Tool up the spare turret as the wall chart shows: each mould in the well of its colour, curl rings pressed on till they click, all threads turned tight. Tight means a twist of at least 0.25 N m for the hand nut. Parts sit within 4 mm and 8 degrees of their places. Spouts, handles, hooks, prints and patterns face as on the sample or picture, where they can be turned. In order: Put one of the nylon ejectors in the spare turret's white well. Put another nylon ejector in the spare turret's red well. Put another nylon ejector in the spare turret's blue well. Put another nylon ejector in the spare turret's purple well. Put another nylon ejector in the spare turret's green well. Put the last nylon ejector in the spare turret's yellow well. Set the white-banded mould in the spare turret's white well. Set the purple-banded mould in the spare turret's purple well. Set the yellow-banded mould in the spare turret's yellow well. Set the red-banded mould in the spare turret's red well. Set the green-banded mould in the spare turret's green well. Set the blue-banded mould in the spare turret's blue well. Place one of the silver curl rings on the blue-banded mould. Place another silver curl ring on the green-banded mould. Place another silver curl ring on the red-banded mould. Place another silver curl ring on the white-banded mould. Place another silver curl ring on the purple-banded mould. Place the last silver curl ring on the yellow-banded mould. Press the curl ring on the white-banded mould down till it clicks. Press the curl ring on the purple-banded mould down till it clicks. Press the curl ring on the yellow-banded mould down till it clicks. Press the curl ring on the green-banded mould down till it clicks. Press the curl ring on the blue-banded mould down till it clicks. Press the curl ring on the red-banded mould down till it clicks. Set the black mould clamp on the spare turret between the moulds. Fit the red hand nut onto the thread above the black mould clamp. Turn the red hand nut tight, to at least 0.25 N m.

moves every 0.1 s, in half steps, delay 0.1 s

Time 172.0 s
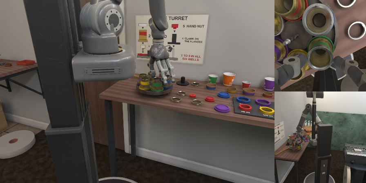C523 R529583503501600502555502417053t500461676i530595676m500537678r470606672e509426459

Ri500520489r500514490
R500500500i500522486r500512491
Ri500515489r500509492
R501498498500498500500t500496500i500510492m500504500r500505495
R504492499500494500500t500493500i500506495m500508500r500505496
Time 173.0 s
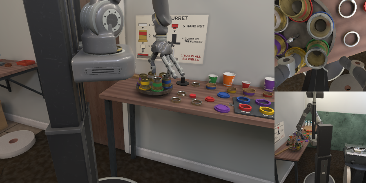C523 R534578503500600502572501430075t500450676i530624657m500549678r470624658e512425455

R558500510498434499500t500499500
R561500509498434499500e554522481
R561500509500434500500
R560500511500434500500
R558502510499434497500
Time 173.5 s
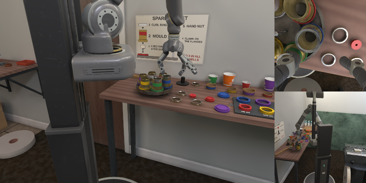C523 R551578506499600501599501486076t500449676i530624657m500549678r470624658e526431450

R556508509499436497500
R550528507500442500500
R542550507500452500500
R528568506501470498500
R511578504501484498500
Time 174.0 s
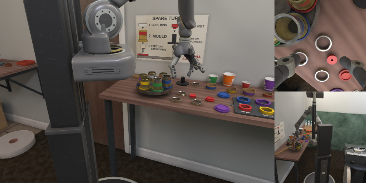C523 R565584508499600500591501542076t500449676i530625657m500549678r470624658e539441449

R504576501
R501566498
R500542500
R498522499
hold
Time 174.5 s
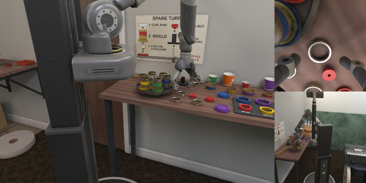C523 R567603509500600500588500548076t500449676i530625657m500549678r470624658e545453456

hold
hold
R500508500t500505500m500495500
R500516500
R500522500t500505500m500495500e509516503
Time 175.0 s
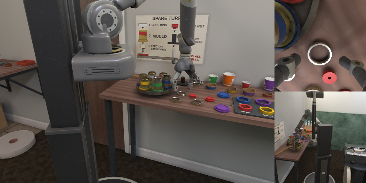C523 R567605509500600500588500548072t500451676i530625657m500547678r470624658e546453457

R500524500t500505500m500495500
R501520498t500505500m500495500
R500514500t500505500m500495500
R500508500t500505500m500495500
Rt500505500m500495500
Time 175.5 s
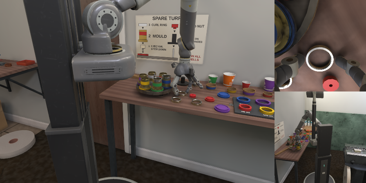C523 R567610509500600500588500548059t500458676i530625657m500540678r470624658e547457459

Rt500505500m500495500
Rt500505500m500495500
Rt500505500m500495500
Rt500503499i500499501m500494499
R500502500t500510498i500495505m500484496r500498502
R500496500t500516496i500493506m500474492r500494505
R500484500t500518496i500493506m500474492r500490508
